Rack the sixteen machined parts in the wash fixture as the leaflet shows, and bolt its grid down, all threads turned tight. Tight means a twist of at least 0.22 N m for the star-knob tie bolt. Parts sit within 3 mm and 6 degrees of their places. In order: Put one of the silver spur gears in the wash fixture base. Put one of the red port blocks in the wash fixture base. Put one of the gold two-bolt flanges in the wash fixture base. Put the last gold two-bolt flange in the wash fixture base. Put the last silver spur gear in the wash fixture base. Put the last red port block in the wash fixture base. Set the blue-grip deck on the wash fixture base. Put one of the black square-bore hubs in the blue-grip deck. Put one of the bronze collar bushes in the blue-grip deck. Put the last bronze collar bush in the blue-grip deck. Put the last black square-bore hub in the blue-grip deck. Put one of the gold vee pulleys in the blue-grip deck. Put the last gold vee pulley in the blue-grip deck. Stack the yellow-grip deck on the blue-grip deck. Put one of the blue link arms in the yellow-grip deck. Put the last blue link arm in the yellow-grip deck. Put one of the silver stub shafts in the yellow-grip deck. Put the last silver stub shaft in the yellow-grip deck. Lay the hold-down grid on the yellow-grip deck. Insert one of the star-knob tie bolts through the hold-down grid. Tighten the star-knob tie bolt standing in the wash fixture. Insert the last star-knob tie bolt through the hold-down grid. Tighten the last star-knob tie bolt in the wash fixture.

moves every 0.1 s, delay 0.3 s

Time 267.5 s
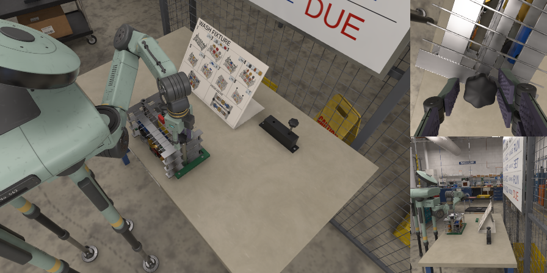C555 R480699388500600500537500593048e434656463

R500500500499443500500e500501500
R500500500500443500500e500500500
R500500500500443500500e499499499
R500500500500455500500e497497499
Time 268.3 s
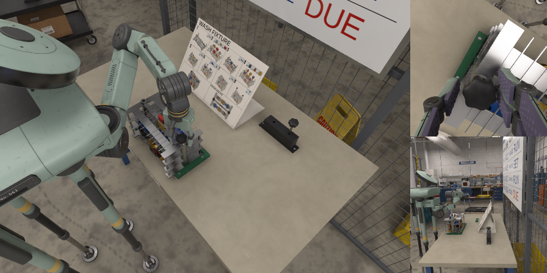C555 R480699388500600500404500529048e433655463

R500500500500500500477
hold
hold
hold
hold
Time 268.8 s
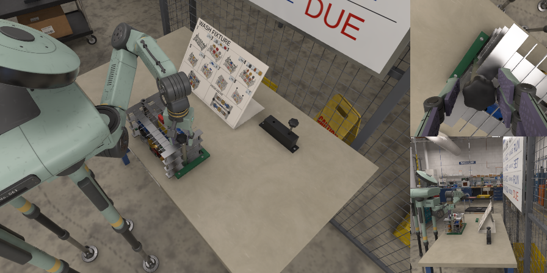C555 R480699388500600500403500525045e433654463

hold
hold
hold
R500500500500512500500
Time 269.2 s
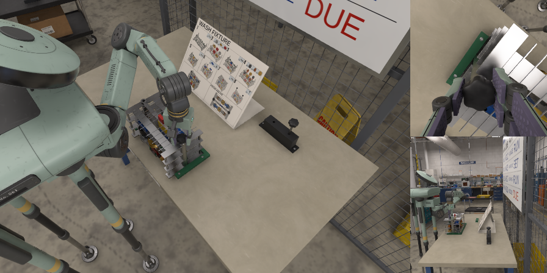C555 R480699388500600500403500525034e433654463

R500500500500533500500
R501500500500547500500
R501500500500551500500e523525505
R501500500500552500500e509509501
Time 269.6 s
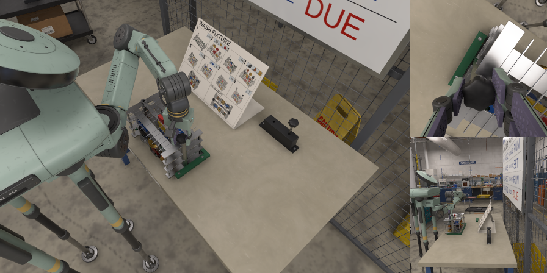C555 R480699388500600500408500539033e434656464

R502500499500553500500e501499500
R502500499500553500500e503501500
R502500499500552500500e502502501
R502500498499552500500e499499500
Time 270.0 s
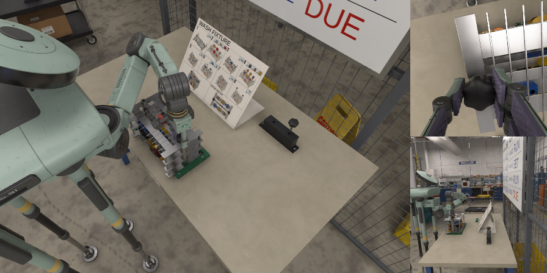C555 R479699388500600500461500592033e443665466

R502500498499551500500e498497499
R502500497499552499500e503502500
R502500497499552500500e505503500
R502500497499553500500e501500500
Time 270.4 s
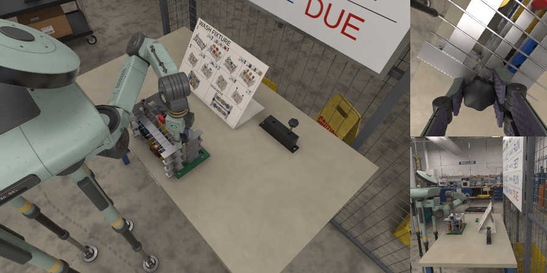C555 R479699389499600500538500592033e443666466

R502500496499552500500e499497499
R501500496499552500500e500499500
R501500496498552500500e502502500
R501500496498552500500e500501500
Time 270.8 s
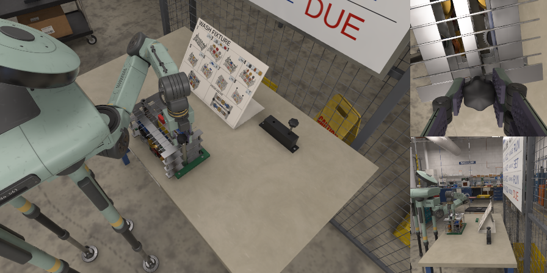C555 R480699389500600501593500537033e443666466

R500500496499553500500e499498499
R500500496499552500500e498497499
R499500496499553501500e503501500
R499500496499547501500e505503500
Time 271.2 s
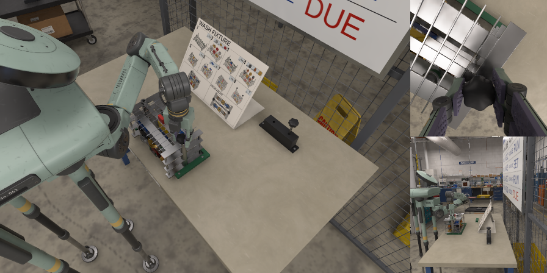C555 R480699389500600501592500460033e443666466

R499500496499534501500e500498499
R498500496499525501500e499497499
R498500497500523500500e503502500
R498500497500523500500e502500499
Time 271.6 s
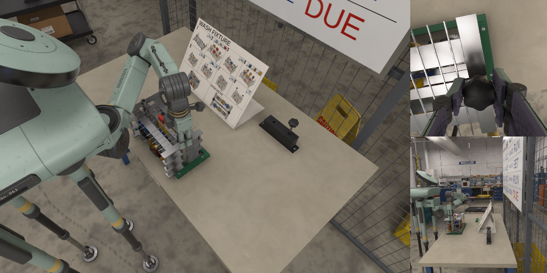C555 R480699389500600500543500410033e443666466

R499500497499523501500e503501499
R499500497499518501500
R499500497500510500500
hold
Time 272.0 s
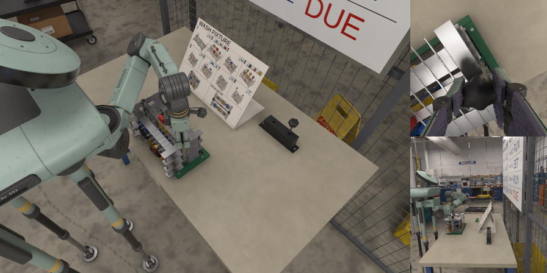C555 R480699389501600501510500400033e443666466

hold
R499500498499505501500e495494499
R499500498499510501500e490490499
R499500498500511500500
